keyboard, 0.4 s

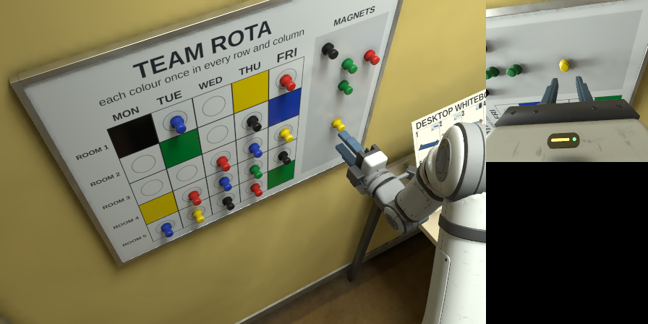R 207 778 681, -46 0 89, -1 100 -1, 35. Camera 1880, -3 78 63, 100 4 0

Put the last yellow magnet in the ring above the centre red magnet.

> d15 r2 w15
